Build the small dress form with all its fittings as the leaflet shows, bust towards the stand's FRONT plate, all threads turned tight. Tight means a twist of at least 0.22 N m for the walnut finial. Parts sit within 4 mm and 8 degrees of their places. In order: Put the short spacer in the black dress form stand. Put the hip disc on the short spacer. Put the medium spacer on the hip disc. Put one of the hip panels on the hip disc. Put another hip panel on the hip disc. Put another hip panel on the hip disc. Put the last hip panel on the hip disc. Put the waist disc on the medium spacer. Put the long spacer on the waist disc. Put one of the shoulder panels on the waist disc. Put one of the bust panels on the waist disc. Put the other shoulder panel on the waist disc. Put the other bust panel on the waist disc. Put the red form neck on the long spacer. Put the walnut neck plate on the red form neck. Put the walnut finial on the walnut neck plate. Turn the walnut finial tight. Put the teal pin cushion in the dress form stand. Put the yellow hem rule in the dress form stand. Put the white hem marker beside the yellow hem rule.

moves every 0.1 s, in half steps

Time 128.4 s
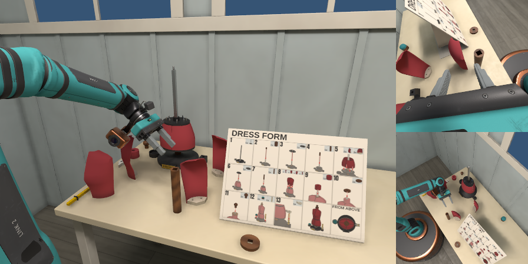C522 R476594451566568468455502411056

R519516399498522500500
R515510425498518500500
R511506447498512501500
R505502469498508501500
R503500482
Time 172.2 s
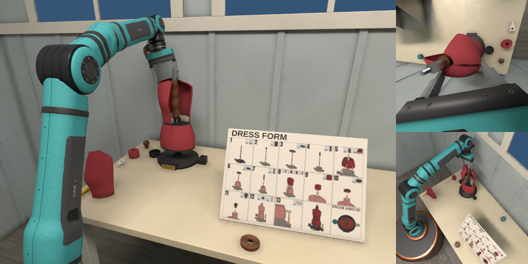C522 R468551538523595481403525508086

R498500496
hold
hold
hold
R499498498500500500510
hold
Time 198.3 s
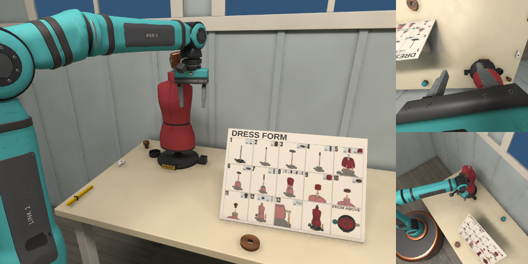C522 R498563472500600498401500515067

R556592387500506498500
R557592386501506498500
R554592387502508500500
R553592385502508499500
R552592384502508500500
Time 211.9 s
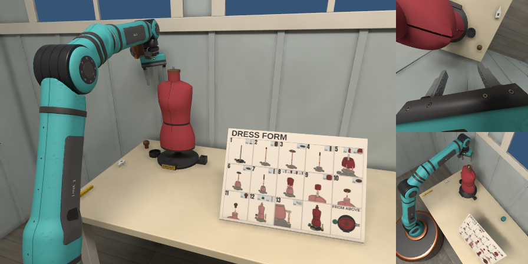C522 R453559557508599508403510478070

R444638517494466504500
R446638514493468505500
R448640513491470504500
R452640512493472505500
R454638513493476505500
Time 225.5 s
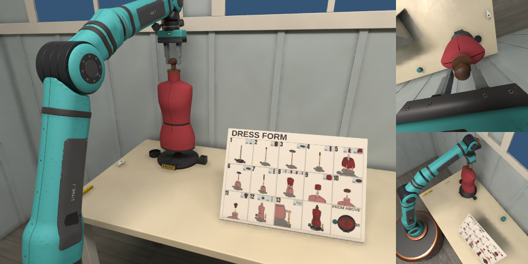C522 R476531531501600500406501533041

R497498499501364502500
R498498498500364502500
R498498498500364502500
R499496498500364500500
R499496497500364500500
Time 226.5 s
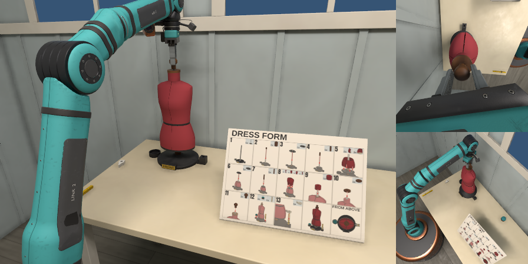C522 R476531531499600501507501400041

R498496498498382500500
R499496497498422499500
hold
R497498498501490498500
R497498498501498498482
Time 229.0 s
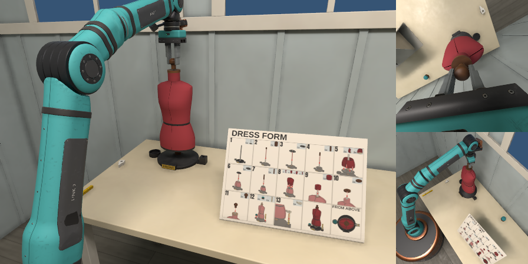C522 R476532531499600499425500566032

R500496497500638497500
R500496497500638497500
R501496498499636497500
R501496498499636497500
R500496498498636498500
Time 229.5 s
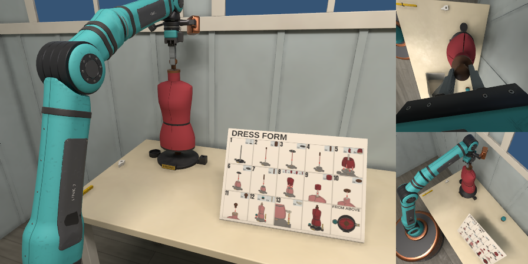C522 R476532531499600500514500599032

R500496498498638498500
R501498498498638499500
R501498497497638499500
R500498497497638500500
R500498497497622500500
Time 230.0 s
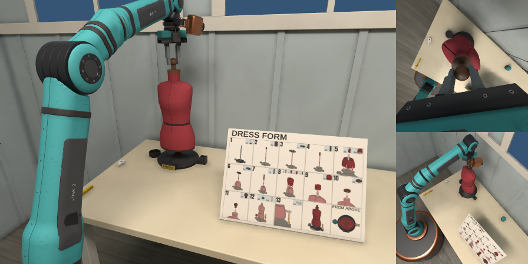C522 R476532531500600500591500542032

R499496497497580501500
hold
hold
hold
R499496496500502500500
hold
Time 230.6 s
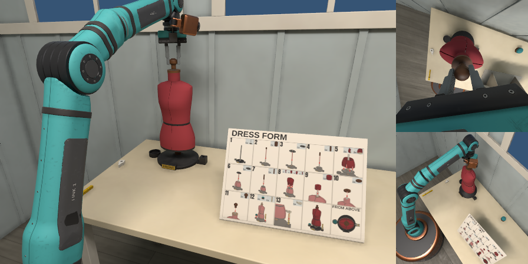C522 R476532531500600500598500518032

hold
R498496498
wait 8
R498498498500500500510
R498498498500500500509
hold
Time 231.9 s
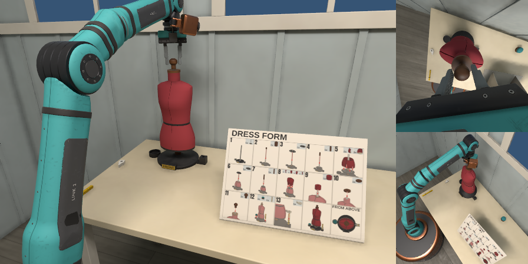C522 R476532531500600500598500518042

hold
R496496497500480500500
R499496496500438500500
R499496496500398500500
R499496497500372500500
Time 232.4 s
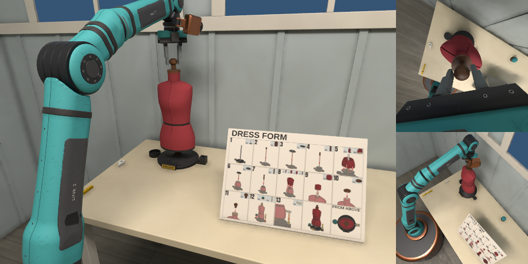C522 R476532531500600499590501544041

R499498497502366501500
R497498498502364501500
R497498497501364502500
R498496497502364499500
R499496498502364499500
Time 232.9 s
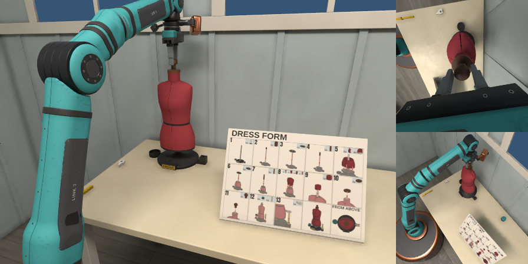C522 R476532531500600499514501599041

R500496498502364500500
R498496498502364500500
R499498498502364501500
R497498496502364501500
R498496496502364501500
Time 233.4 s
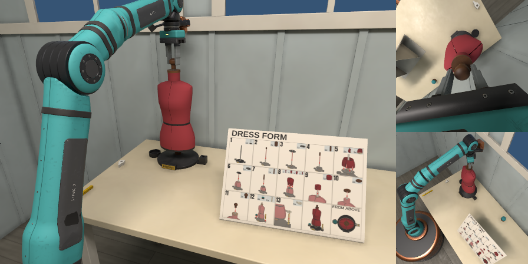C522 R476532531501600500425501566041

R497496497501364502500
R498496497500364500500
R497498499500364500500
R498498498500364500500
R498498498500366502500
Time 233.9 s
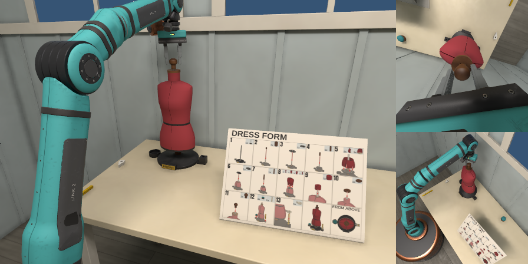C522 R476532531501600500404501473041

R499496498499366502500
R497496496499364502500
R497496497500364500500
R497498497500364500500
R498498496500364500500
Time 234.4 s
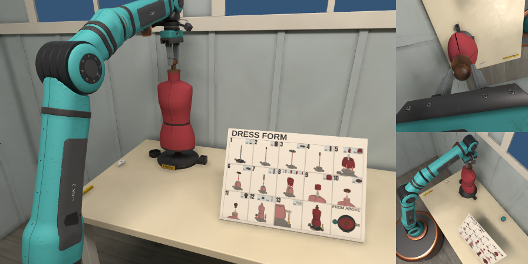C522 R476532531500600501469500405041

R498498499500364500500
R498496498500364500500
R498496498500384500500
R499496497500426500500
hold
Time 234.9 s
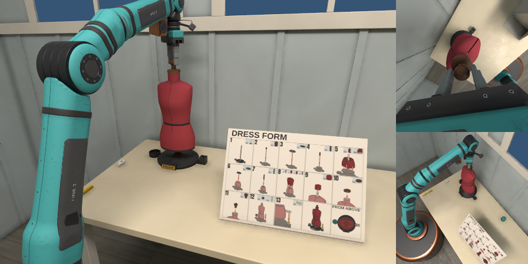C522 R476532531499600500555501416041

hold
R497498498498500499482
hold
hold
hold
R498498496500520500500
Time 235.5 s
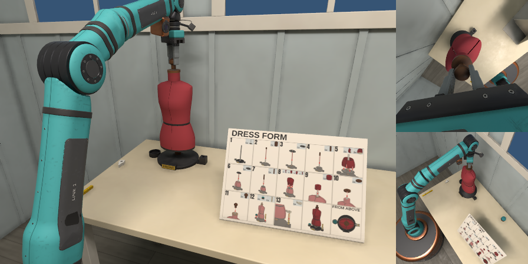C522 R476532531499600500557501418032

R498498496500560500500
R498498496500602500500
R498498496498628499500
R499498497498636499500
R498498498498636500500
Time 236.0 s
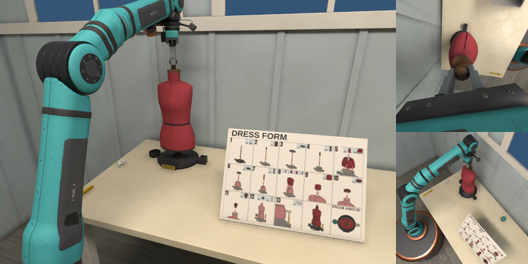C522 R476532531499600500495500400032

R498498498498636500500
R498498498498636500500
R497498499498636501500
R499498498500636500500
R499498499500636500500
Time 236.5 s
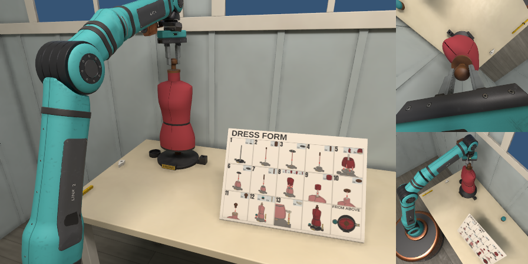C522 R476532531500600500414500449032

R498498499500636500500
R498498499500636500500
R498498498500636500500
R500498498500636500500
R499498498500636500500
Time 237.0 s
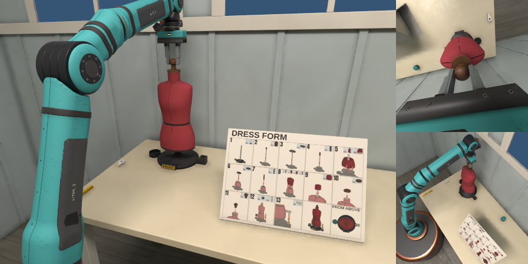C522 R476532531500600499410500544032

R499498498500636500500
R499498498500636497500
R501498498500636497500
R501498498499636497500
R501498498499636498500
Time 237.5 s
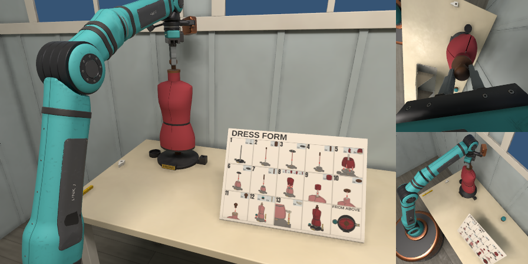C522 R476532531499600500488500599032

R500498498498636498500
R500498498498636498500
R501498497497636499500
R501498497497636499500
R500498497497636500500
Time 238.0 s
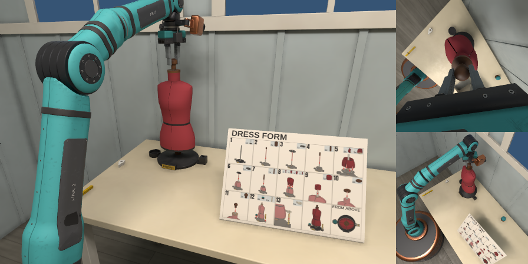C522 R476532531499600501576500565032

R500498497497616500500
R500498496497576501500
R499498496
hold
hold
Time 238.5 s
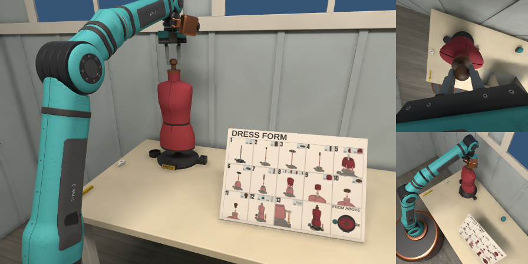C522 R476532531500600500599500517032

hold
R498496498500500500500
hold
hold
hold
R498498498500500500500
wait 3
R498498498500500500510
R498498498500500500509
hold
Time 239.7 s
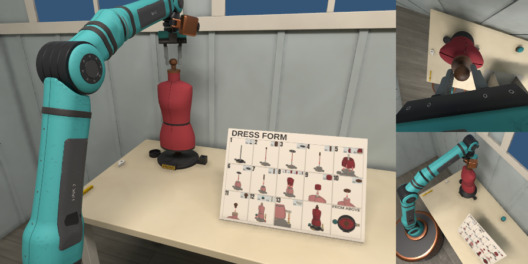C522 R476532531500600500599500516041

hold
R497496495500492500500
R499496496500458500500
R499496496500418500500
R499498496500386500500
R499498497500372500500
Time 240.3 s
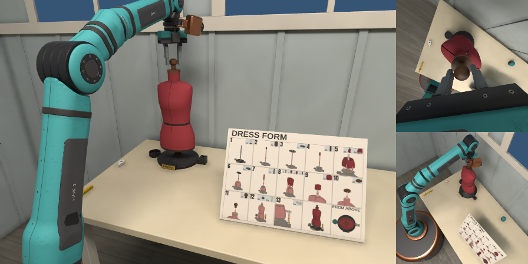C522 R476532531499600500586501550041

R499498497500366500500
R498496499500364500500
R499496498502364499500
R496496497503364501500
R497498497502364501500
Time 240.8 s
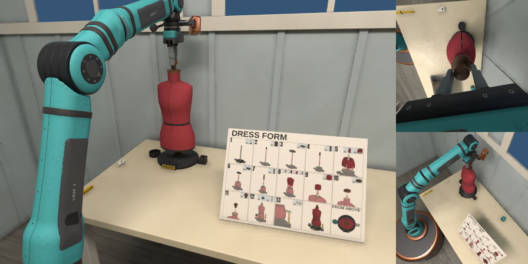C522 R476532531500600499506501600041

R498498496502364502500
R498498498502364500500
R499496497502364501500
R499496497502364501500
R498496499502364501500
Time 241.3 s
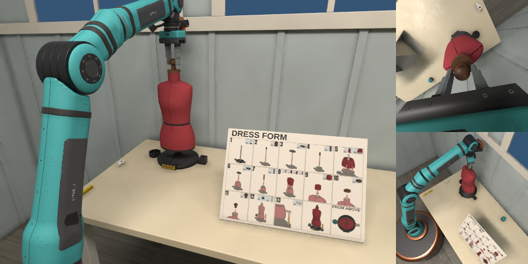C522 R476532531500600500420500560041

R499498498501364502500
R496498497500364500500
R497498497500364500500
R498496496500364500500
R498496498500364502500
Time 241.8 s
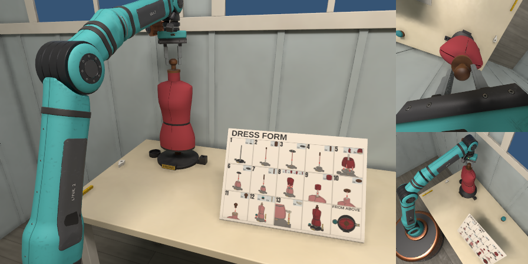C522 R476532531500600500406500466041

R499496497499364502500
R498498499502364501500
R497498497501364501500
R498496497500364500500
R499496496500364500500
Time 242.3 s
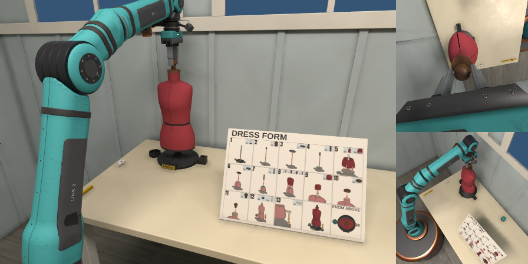C522 R476532531499600501477501403041

R498496498500364500500
R498498498500366500500
R498498498500398500500
hold
R498496496498480499500
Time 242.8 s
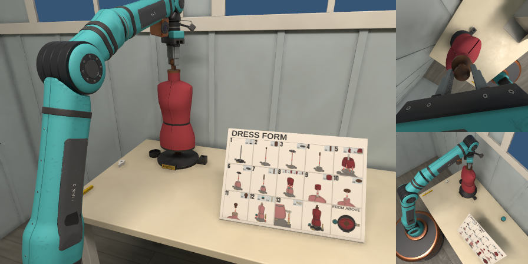C522 R476532531498600500557501418041

R497496498500496497482
R497496497
hold
R498498496500502500500
R498498496500504500500
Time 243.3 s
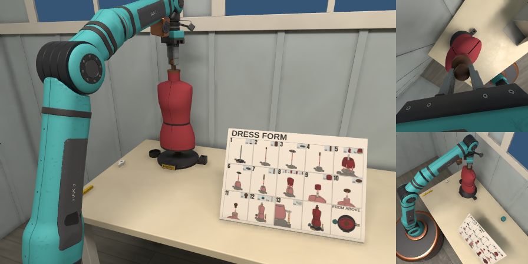C522 R476532531499600500558500419032

R498498496500536500500
R498498496500578500500
R498498496500616500500
R499498497500632500500
R499498497500636500500
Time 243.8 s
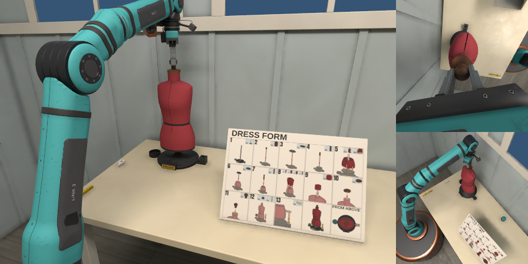C522 R476532531500600500498500400032

R498498498500638500500
R498498498500636500500
R498498499500636500500
R499498498500636500500
R499498498500636500500
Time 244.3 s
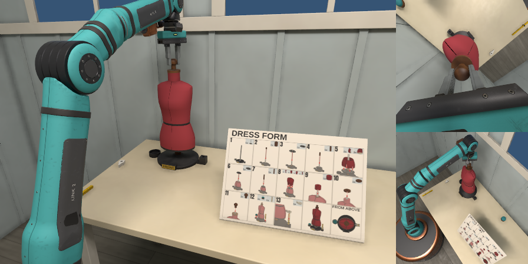C522 R476532531500600500415500447032

R498498499500636500500
R499498497500636500500
R499498498500636500500
R498498498500636500500
R500498498500636500500
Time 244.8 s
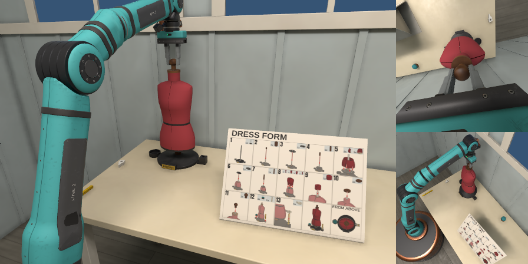C522 R476532531500600500409500542032

R499498498500636500500
R499498498500636500500
R500498497499636499500
R499498497499636497500
R501498498499636497500
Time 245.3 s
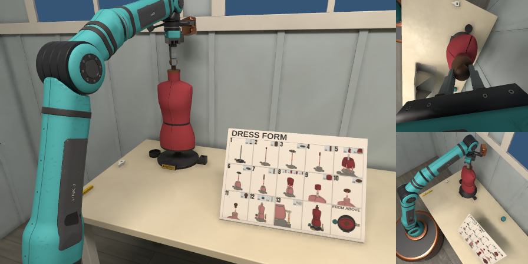C522 R476532531499600500485500599032

R500498498498636498500
R500498498498636498500
R500498498498636498500
R501498497497636499500
R501498497497636499500
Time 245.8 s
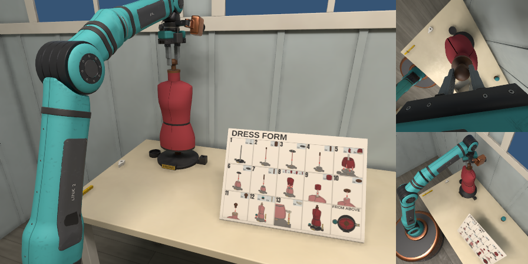C522 R476532531499600500574500567032

R500498497497634500500
R499498497497602501500
R500498496497558501500
hold
hold
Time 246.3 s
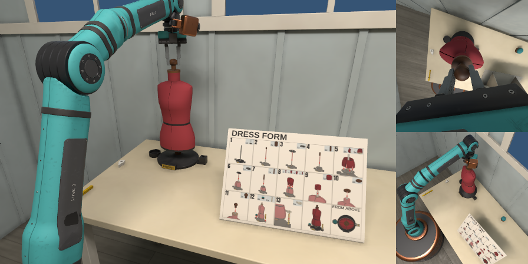C522 R476532531500600500598500518032

hold
R498496498500500500500
hold
hold
hold
R498498498500500500500
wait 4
R498498498500500500510
R498498498500500500509
hold
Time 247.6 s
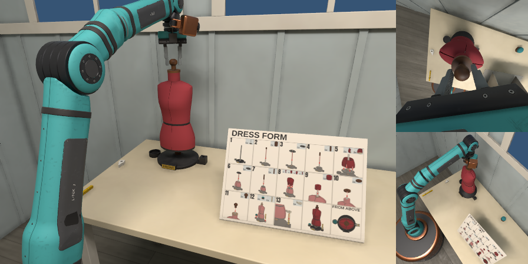C522 R476532531500600500599500517042

hold
R497496495500480500500
R499496496500440500500
R499496496500400500500
R499496498500376500500
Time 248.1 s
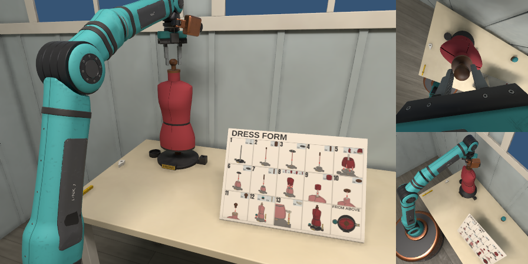C522 R476532531499600500591501542041

R499498497500366500500
R497498498500364500500
R497498497501364501500
R498496497503364501500
R499496498503364501500
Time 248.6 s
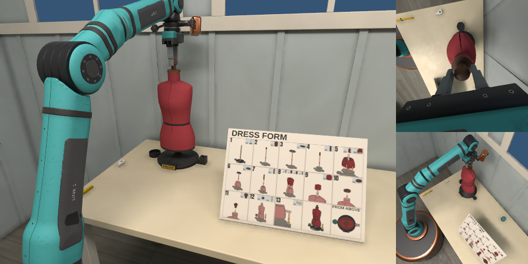C522 R476532531499600499516501599041

R500496498502364500500
R498498498502364500500
R498498498502364500500
R497496497502364501500
R498496496502364501500
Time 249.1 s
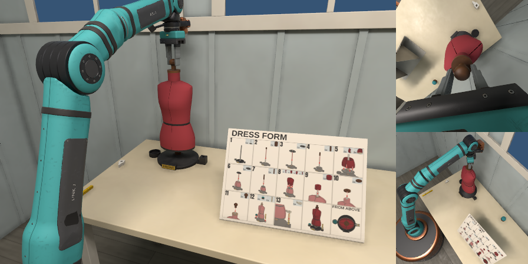C522 R476532531500600500426500567041

R497496497501364501500
R499498498501364502500
R499498498500364500500
R498498498500364500500
R498496498500364500500
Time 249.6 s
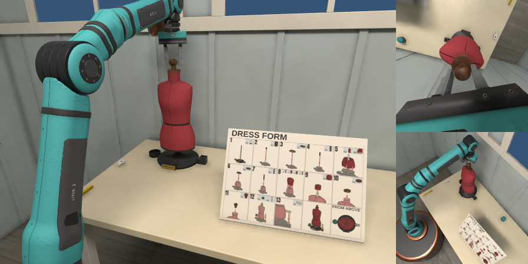C522 R477532531500600500403500475041

R497496497499366502500
R499496497499366502500
R497498498500364500500
R497498497500364500500
R496498497500364500500
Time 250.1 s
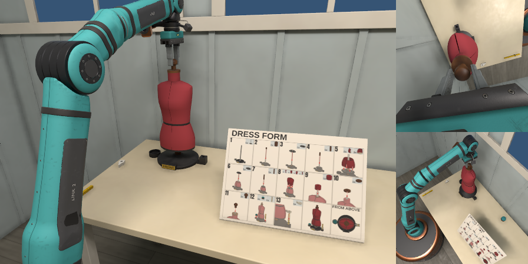C522 R476532531500600500468500405041

R499496496500364500500
R500496498500364500500
R498496498500380500500
R497498497500422500500
R496498498
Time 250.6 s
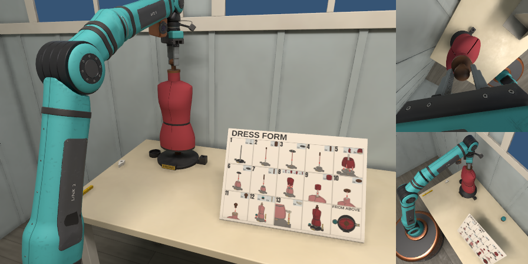C522 R476532531499600500554501416041

hold
R500496497498498499482
hold
R500498497500500500500
hold
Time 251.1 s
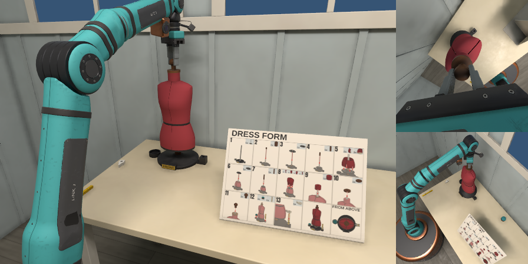C522 R476532531499600500558501419032

R500498497500518500500
R500498497500558500500
R498498499498598499500
R499498497498626499500
R499498497498634499500
